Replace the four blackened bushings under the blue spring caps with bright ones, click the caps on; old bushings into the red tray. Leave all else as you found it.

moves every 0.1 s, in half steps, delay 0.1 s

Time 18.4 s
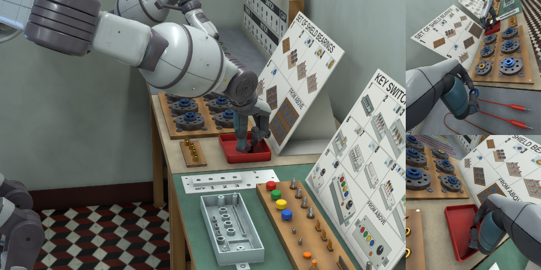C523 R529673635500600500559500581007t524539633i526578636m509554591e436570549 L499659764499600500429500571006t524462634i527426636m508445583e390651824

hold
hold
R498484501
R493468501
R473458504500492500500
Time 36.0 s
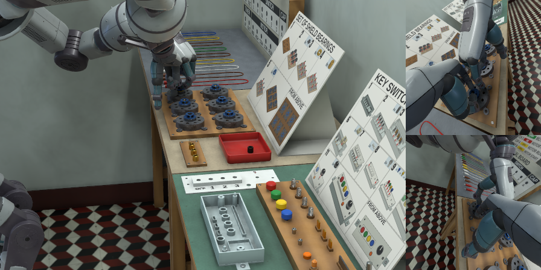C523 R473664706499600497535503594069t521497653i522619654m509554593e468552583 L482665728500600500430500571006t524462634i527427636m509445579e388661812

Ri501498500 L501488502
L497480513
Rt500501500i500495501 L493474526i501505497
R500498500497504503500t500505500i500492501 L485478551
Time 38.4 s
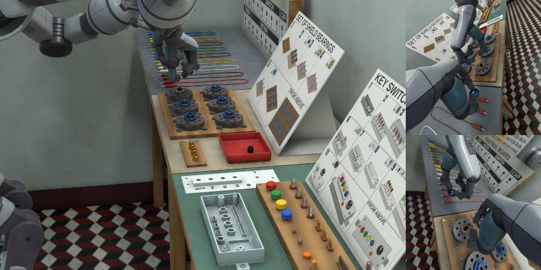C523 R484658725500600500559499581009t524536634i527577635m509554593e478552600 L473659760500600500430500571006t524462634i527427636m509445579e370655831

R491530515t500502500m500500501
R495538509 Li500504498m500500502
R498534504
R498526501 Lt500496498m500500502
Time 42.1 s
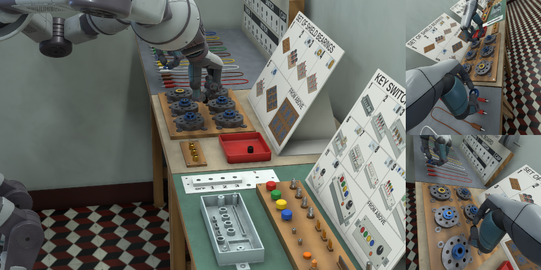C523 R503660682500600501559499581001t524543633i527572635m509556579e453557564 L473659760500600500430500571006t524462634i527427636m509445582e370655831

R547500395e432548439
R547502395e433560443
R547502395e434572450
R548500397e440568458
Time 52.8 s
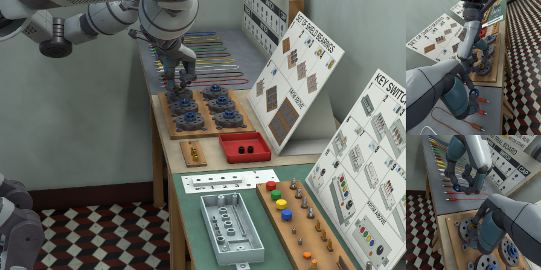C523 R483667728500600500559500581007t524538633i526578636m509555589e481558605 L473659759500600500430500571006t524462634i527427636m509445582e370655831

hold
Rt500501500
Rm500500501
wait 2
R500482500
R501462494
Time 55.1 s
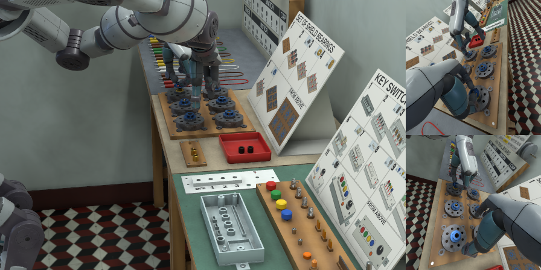C523 R500656679498600495534505594066t523499653i521617654m509554593e450551564 L482663728500600500430500571006t524462634i527426636m509446583e389661812

Rt499499500
hold
R502500499
hold
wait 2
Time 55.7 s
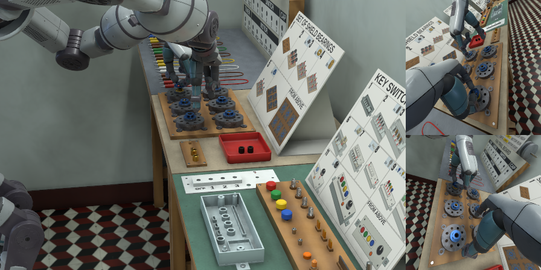C523 R500656678498600495535505594068t521498653i521618654m509554593e450551564 L482663728500600500430500571006t524462634i527426636m509446583e389661812

L498506501t501495498i501505498m500499499
L498514504t501494498m500499498
L500516503m500499497
L501516502i500505497
L500516500
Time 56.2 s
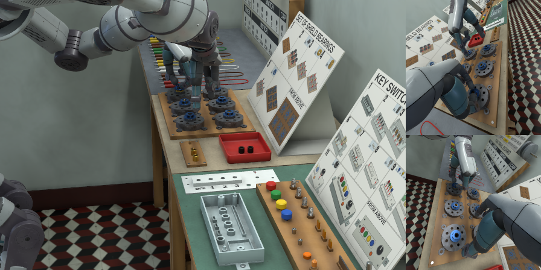C523 R500656678498600495535505594068t521498653i521618654m509554593e450551564 L482666728500600500430500571006t524462634i527426636m509444581e388662813

L500514500500498500500
L500512500t501494497m500500499
Lt501495498i501505498
L500508500t500498500i500502500m501500500
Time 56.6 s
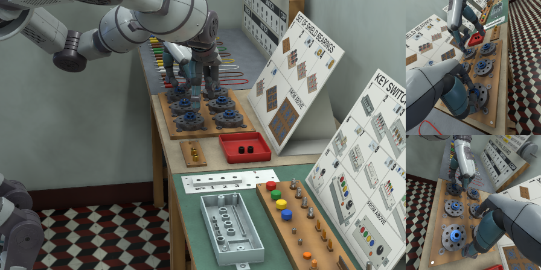C523 R500656678498600495535505594068t521498653i521618654m509554593e450551564 L482667728501600500429501571006t524462633i527426635m509444579e387662812

L498506501t500500501i500500501m500500501
Lt500501500i500499500
L500504503i500499500
Lt500502500i500498500
Lt500504500i499496500
Lt500507501i498490501m500501504
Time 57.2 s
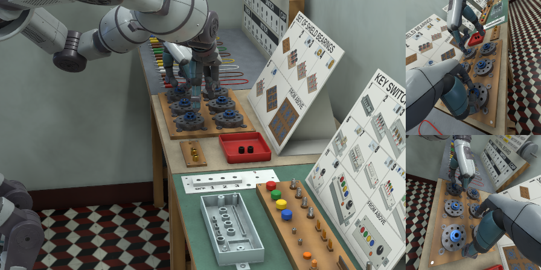C523 R500656678498600495535505594068t521498653i521618654m509554593e450551564 L482667728500600500429500571008t524463633i527425635m509444580e387662812

Lt500504500i498490500m500500507
Lt500501500i499495500m500500507
L499496498t500498500i500502500m500501510
L503480495t501498499i501503499m500501506
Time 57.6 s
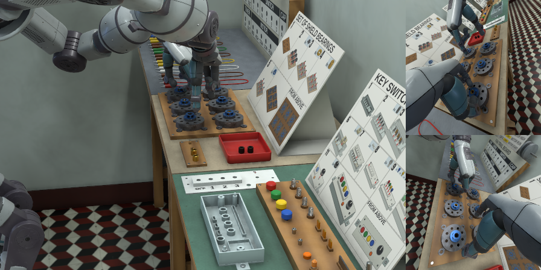C523 R500656678498600495535505594068t521498653i521618654m509554593e450551564 L482668729500600500429500571017t524467633i525415635m509445587e387662813

L514464491t501496498i501505498m500500502
L542464476t500501500i500501500m500500501
R502502499 L570474459t500498500i500503500m500500499
L588488444t500495499i500505499m500500496
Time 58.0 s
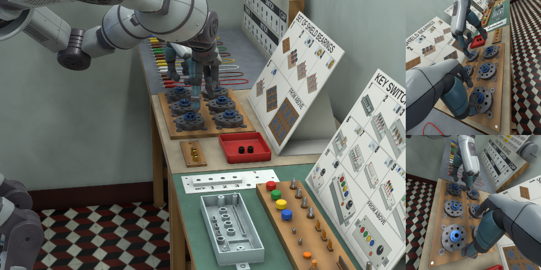C523 R500655678498600495535505594068t521498653i521618654m509554593e450551564 L486662726500600500429500571012t524465632i526419634m509446591e393660810

L594498442t500501500i500499500m500500501
L588502444t500502501
L576502451
L558502463
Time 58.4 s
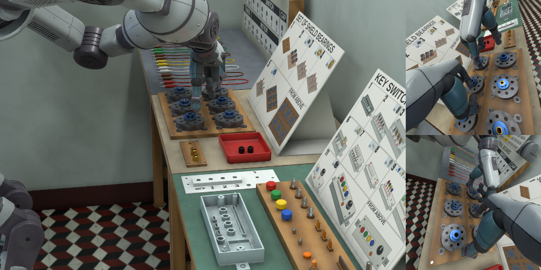C523 R501656678498600495535506594068t521498653i521618654m509554593e450551564 L505661715499600500430499571012t524465633i526420635m509446592e409655797

L541502474
L521502488
hold
hold
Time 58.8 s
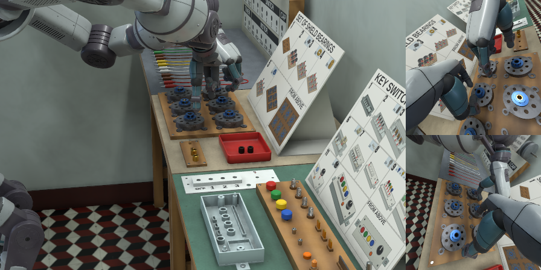C523 R501656678498600495535505594068t521498653i521618654m509554593e450551564 L514661709500600500429500571013t524466633i526418635m509446593e415652791

hold
R507506512 L497512490
R516516523 L494524479
R520530525 L496532483
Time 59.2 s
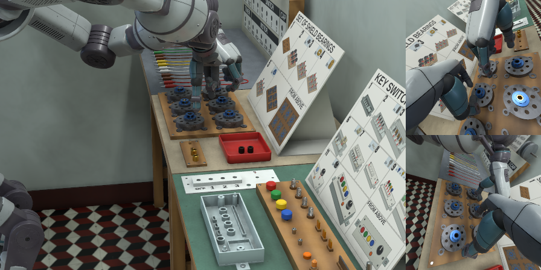C523 R501657680498600495535505594068t521498653i521618654m509554593e453549567 L513663707500600500429500571013t524466633i526418635m509446593e415653790

R516540520 L499528496
R509538511 L499518498
R503528503 L499506498
R499514498
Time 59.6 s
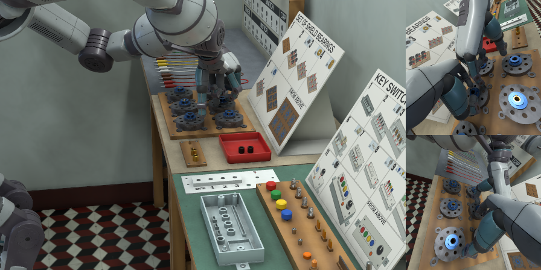C523 R504663683498600495534506594068t521498653i521618654m509554593e459549573 L513667706500600500429500571013t524466633i526418635m509446593e413655789

Ri500501500 Lt500498500i500501501
Lt500495500i500504501
Li501505500
Li501506500
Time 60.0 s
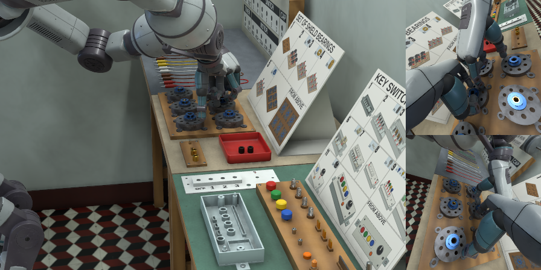C523 R504664683499600496535504594068t521498653i521618654m509554593e458549572 L513667705500600500429500571011t524464633i526420636m509446593e413655789

Lt500503500i501505500
Li500505500
Ri501500500 Lt500501499i500502498
Lt500496499i500503498m500500498
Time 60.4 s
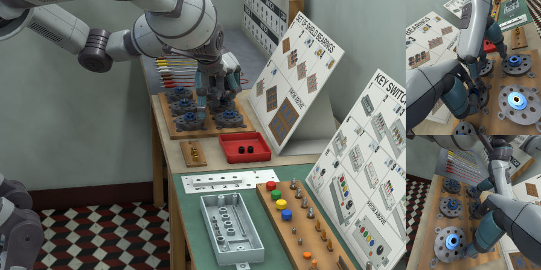C523 R504664683499600497535503594068t521498653i521618654m509554593e458550572 L513667705500600500429500571008t524464633i527426636m509446593e413655789

Ri501500501 Li500503498m500500496
hold
Lt501496499i501504499m500500496
Li501505498m500500496
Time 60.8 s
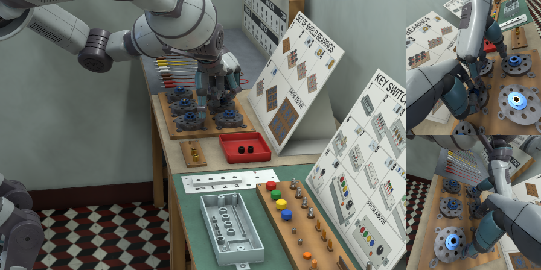C523 R504664683499600497535503594068t521498653i521618655m509554593e458550572 L513667706500600500429500571006t524462633i527426635m509446589e413655789

Lt500495498i501506498m500500496
Lt500494498m500500496
Ri501500499 Lt500495498i501505498m500500496
Lm500500496
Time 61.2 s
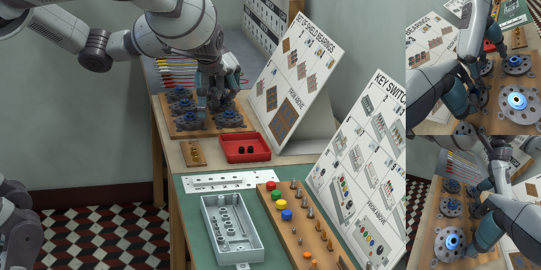C523 R504664683499600497535503594068t521498653i521618655m509554593e458550572 L513667706500600500429500571006t524462633i527426636m509446584e413655789

hold
L501502502m500499497
hold
hold
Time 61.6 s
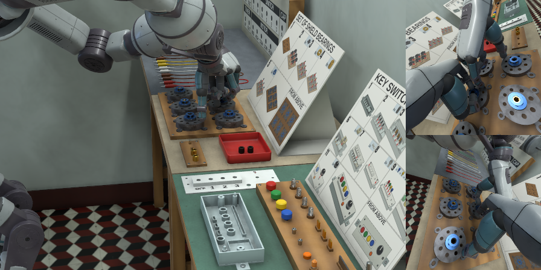C523 R504664684499600497535504594068t521498653i521619654m509554593e458550572 L513667706500600500429500571006t524462633i527426636m509445580e413655789

L501504502
hold
L501500502t501494497i501506497
L501498502t501493497i501507497
Ri501499501 L501496502t500492497i501508496
L501492502t500491497i501509496
Ri501498501 L501490502t501490496i502510495
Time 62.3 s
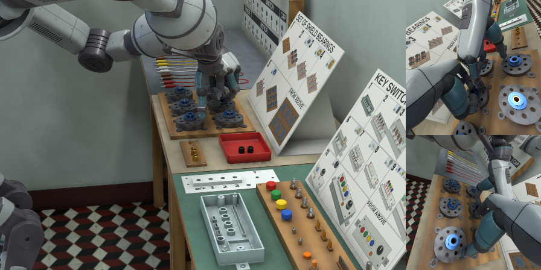C523 R504664683499600497535503594068t521498653i521619654m509554593e458550572 L513667706500600500429500571006t524462634i527426636m509445579e413655789

L503490500t502491496i502509495
L502492499t501494497i501506497m500499499
L501488502t501495498i501505498
L496480511
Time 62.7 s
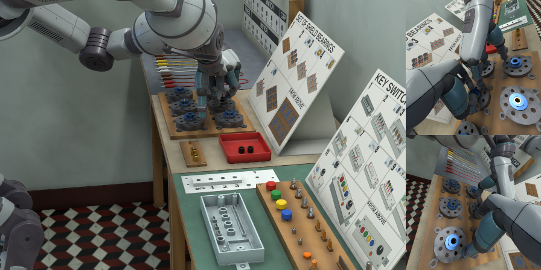C523 R504664684499600497535503594068t521498653i521618655m509554593e458550572 L513664706500600500429500571006t524462634i527427636m509444578e414654789

R499506498t500502500i501498500 L491474528
R499498498497504503500t500506500i500495500 L485478551
R500488500498508501500t500509500i500491500 L480486573
R503476503499510498500t500510500i500489500 L473496584t501494497
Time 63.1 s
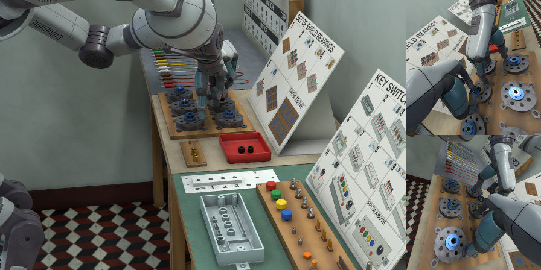C523 R504664683498600497537504593062t521502653i522615655m509554593e458549572 L511660713501600500429501571007t524462634i527427636m509444578e413653793

R503466507499512498500t500509499i499490498 L472498587t501493497i501506497m500500501
R510468522500512500500t501510493i500490492 L475500580t501492496i501507496
R521476535502510499500t502511485i502490487 L480500568t501491496i501508496
R528490544502510499500t502510483i503491484 L486502550t501492496i501507496
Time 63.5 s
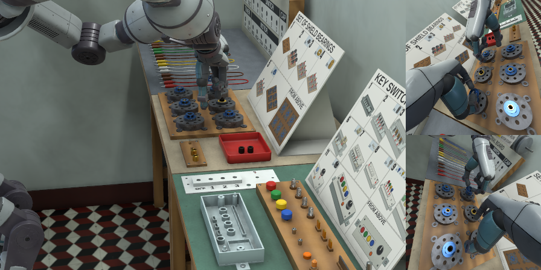C523 R506658687499600497544503590041t522515649i522600649m509554593e457546573 L505659731501600500429501571007t524462634i527427636m509444579e405654805

R529502549502510499500t502506487i503491489 L491502536t501495498i501505498m500500499
R527506545502510499500t501506493i502491494 L494500518
R521504539502510499500t500508497i501490498
R518502532502512499500t500510499i501490499
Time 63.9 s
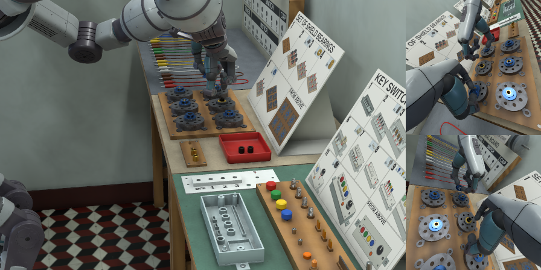C523 R512658696499600498551502586025t525525633i525588636m509554593e464542583 L503659737500600500429501571007t524462634i527427636m509444578e400654810

R517502527503512497500i501495500 L502500499
R515502521503510497500t500506500i501495500
R510502515502510499500t500506500
Rt500497499i500497499m500500499
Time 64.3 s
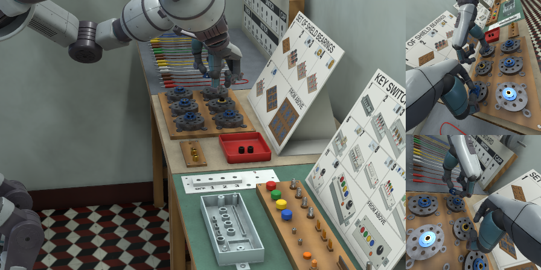C523 R515658702499600500558501582011t524535633i526579635m509554593e468544588 L504659737500600500429500571007t524462634i527427636m509444578e401653810

R500500503502502499500t500496500i500499500m499500500
Rt500499500
Rt500503501m500500501
Rt500504500
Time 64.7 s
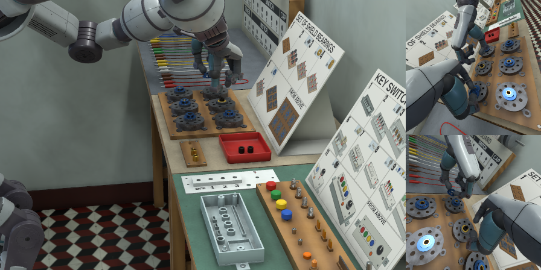C523 R515658702500600500559500580011t524534633i526578635m508554593e469545588 L503659737500600500429500571007t524462634i527427636m509444578e401653810

Rt500501500i500499500
Rt500504498i500495498m500500497
R498500501t500502500i499500500m500500499
Rt500502500i500499500
Ri500503501m500500502
